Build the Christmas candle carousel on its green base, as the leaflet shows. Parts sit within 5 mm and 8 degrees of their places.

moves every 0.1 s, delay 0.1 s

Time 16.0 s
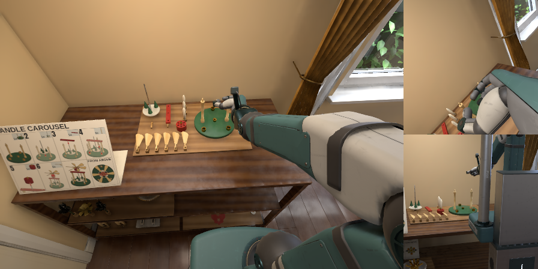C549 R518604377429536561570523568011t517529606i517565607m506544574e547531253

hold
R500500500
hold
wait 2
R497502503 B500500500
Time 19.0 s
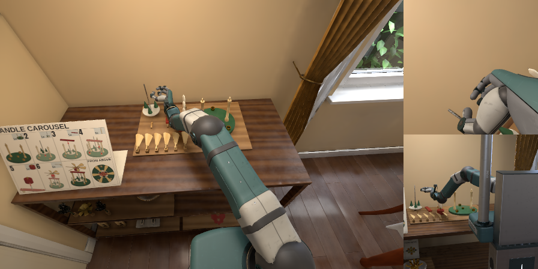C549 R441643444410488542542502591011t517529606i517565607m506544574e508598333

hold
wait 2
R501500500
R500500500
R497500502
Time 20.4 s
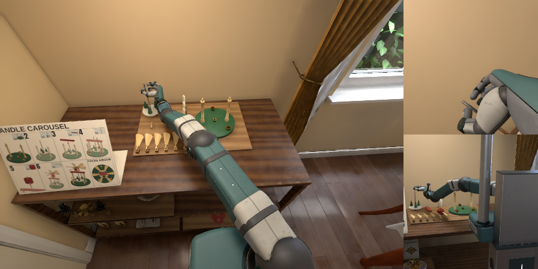C549 R427641450409487539539502592011t517529606i517565607m506544574e504615333

hold
hold
R500500500500500500500t500505500i500495500
hold
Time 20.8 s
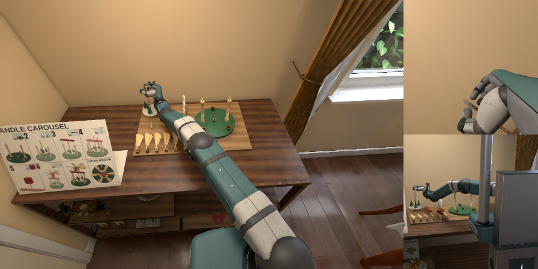C549 R426641450409487538538502592011t517529606i517565607m506544574e504617333

hold
R501499500i500495500
Rt500501500
Rt500502500i500495500
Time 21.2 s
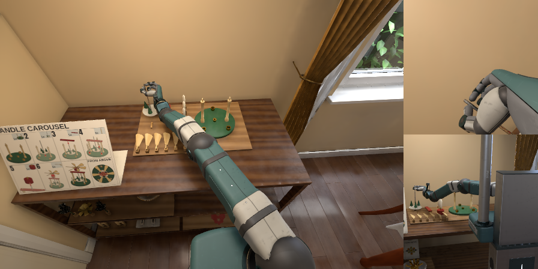C549 R426641450409487538538502592004t517534606i518560608m506544574e504617333

Rt500503500i501495500
Rt500503500i501495500
Rt500503500i501495500
Rt500499499i500499499
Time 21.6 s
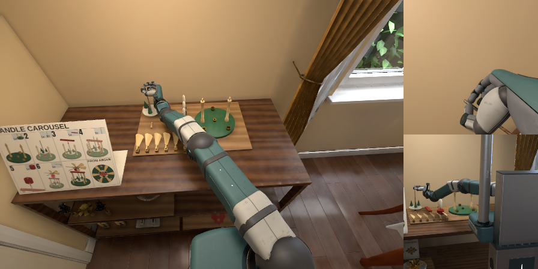C549 R426641450409487538538502592000t517536607i519555608m506544574e504617333

Rt500501498i500498498m500500498
Rm500500497
Rt500503499i500497499m500500497
Rm500500497
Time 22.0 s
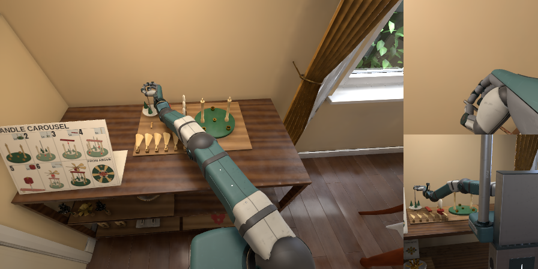C549 R426641450409487538538502592000t517536606i519553607m506544572e504617333

Rm500500497
Rt501503499m500500497
Rm500500497
hold
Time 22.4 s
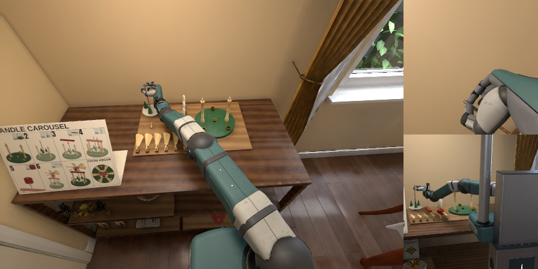C549 R426641450409487538538502592000t518536606i519553608m506544568e504617333

R500499500
R500497500
R500494500
R500491500
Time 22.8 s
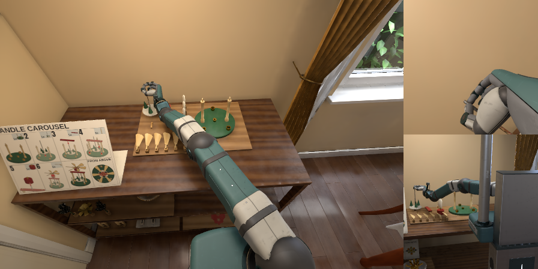C549 R426640450409487538538502592000t518536606i519553608m506544567e504616333

R500486500
R500480500
R501475499
R503470498
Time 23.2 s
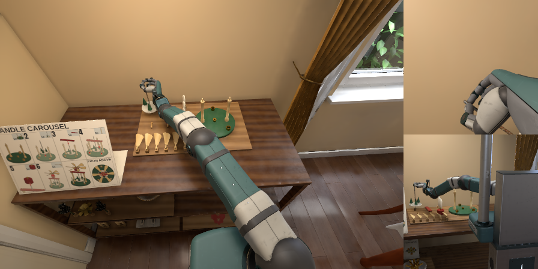C549 R426633450409487538538502592000t518536606i519553608m506544567e504611333

R507468496
R512468494500501500500
R518471491
R524475488499502500500
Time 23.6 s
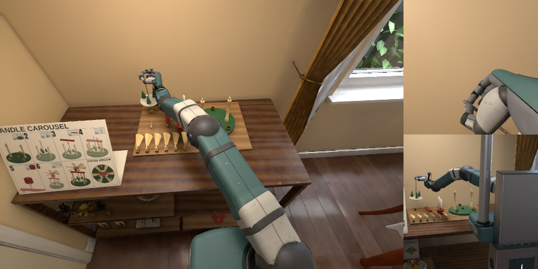C549 R431620449409487539540502592000t518536606i519553608m506544567e505596331

R529480485500502500500
R534485482500503500500
R539491480500504499500
R542496478500504500500
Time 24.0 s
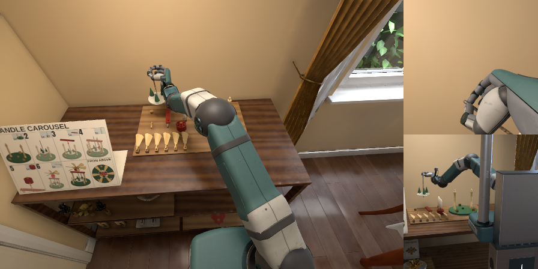C549 R445612442411487543544502590000t518536606i519553608m506544567e512578327

R544499477500504500500
R545500477500505500500
R545500477500505500500
R544500477500505500500
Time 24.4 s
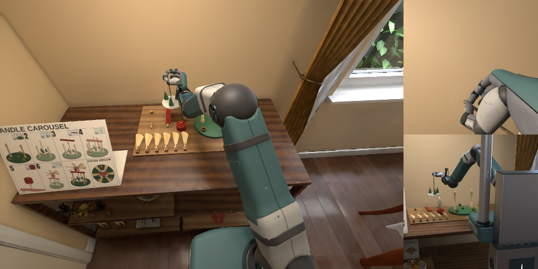C549 R465611432414487550550502587000t518536606i519553608m506544567e520564321

R544501477500505500500
R545501477500506500500
R545502478500506500500
R544505479501506500500
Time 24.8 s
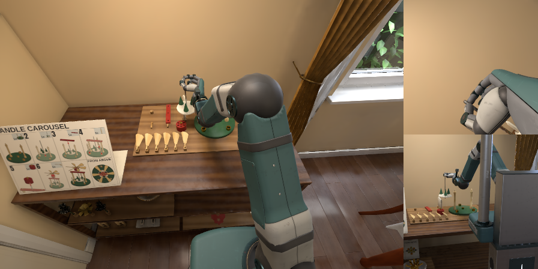C549 R485612422419488557557502582000t518536606i519553608m506544567e527555315

R543508481501506500500
R542511483500506501500
R539514485500506501500
R536516487500506500500
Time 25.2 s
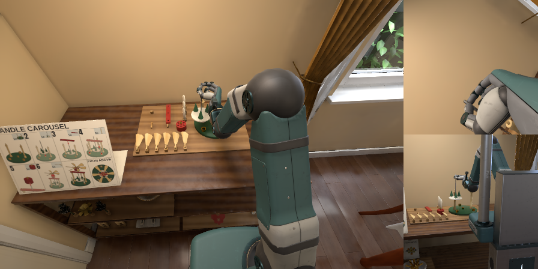C549 R503615414424487564564502577000t518536606i519553608m506544567e534550312

R531518490500505500500
R527518492500505500500
R522517495500504500500
R516514496500503500500
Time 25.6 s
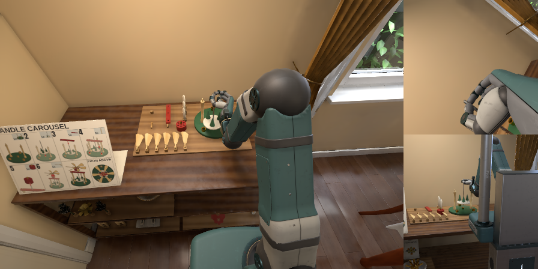C549 R516623410429488570570502571000t518536606i519553608m506544567e538552314

R512511497500502500500
R508508498t500502499i501497498
R505505499500501500500
R503503500
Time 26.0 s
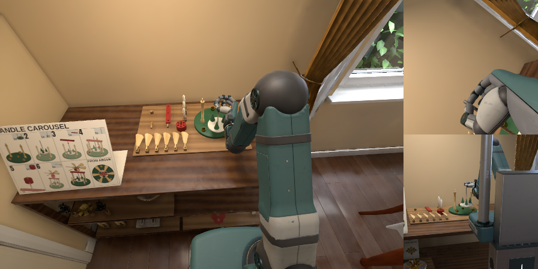C549 R521627409431488572572502569000t518536606i519553608m506544567e539555318

hold
hold
hold
R500500501
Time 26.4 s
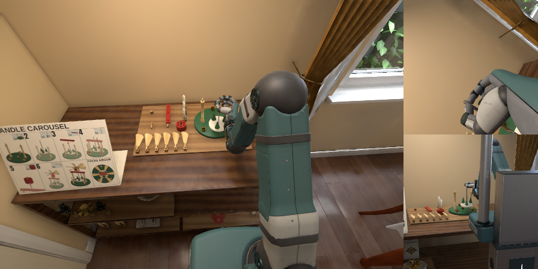C549 R521628409432488572572502569000t518536606i520552608m506544567e540555318

R500500503
R499500505
R499500507
R498501511
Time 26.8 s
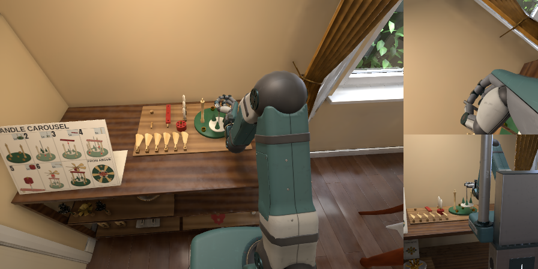C549 R521628410431487572572502569000t518536606i520552608m506544567e540556319

R498502514
R497503517
R497502520
R497502521500500500500
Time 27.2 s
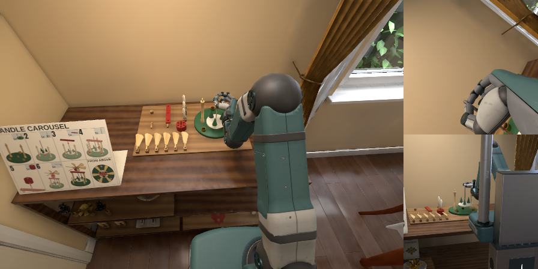C549 R520629417431487572572502569000t518536606i520552608m506544567e539558321

R497502520
R497502518
R498502515500500500500
R499501512
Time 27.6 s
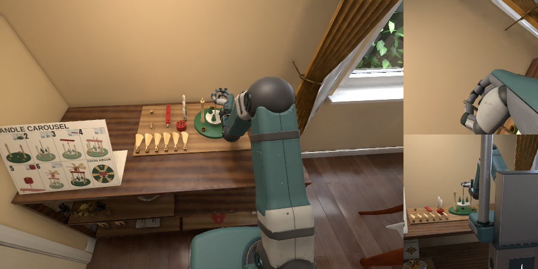C549 R518630426431487571572502570000t518536606i520552608m506544567e538562324

R499501509
R500501505
R500500503
hold
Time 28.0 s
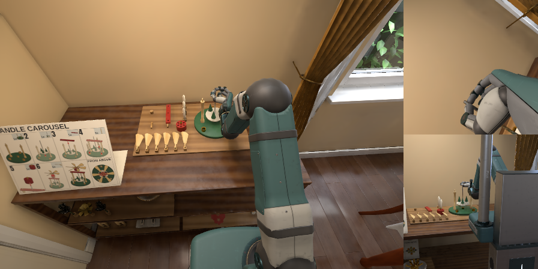C549 R518630429431487571572502570000t518536606i520552608m506544567e538564326

hold
hold
R501502500
R501504500
